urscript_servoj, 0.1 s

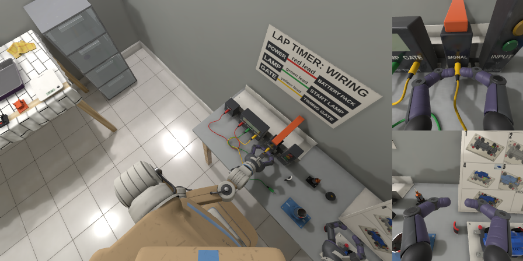R joints 2 31 -56 124 60 -38 92, 436 -239 141, 95 0 -31, -1 -100 0, 24, tips 0 -21 130, 0 20 130. L joints -3 -7 -29 91 34 -21 82, 487 144 37, 91 3 -41, 3 -100 0, 6, tips 0 11 129, 0 -11 129. Torso joints 536. Base. Camera 129 124 917, 18 34 -92, 76 -64 -9
servoj([0.0343, 0.5427, -0.9691, 2.1676, 1.0473, -0.6578, 1.6080]) # right
rq_move(206) # right
set_thumb([0.000, -0.021, 0.130]) # right
set_index([0.000, 0.020, 0.130]) # right
servoj([-0.0461, -0.1252, -0.5058, 1.5866, 0.5875, -0.3745, 1.4343]) # left
rq_move(243) # left
set_thumb([0.000, 0.011, 0.129]) # left
set_index([0.000, -0.011, 0.129]) # left
set_torso([0.536])
set_base([0.000, 0.000, 0.0000])

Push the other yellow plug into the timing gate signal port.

rq_move(207) # right
servoj([-0.0238, -0.1300, -0.4975, 1.5692, 0.5793, -0.3787, 1.4397]) # left
rq_move(255) # left
set_thumb([0.000, -0.006, 0.118]) # left
set_index([0.000, 0.014, 0.112]) # left
set_base([0.000, 0.000, -0.0001])
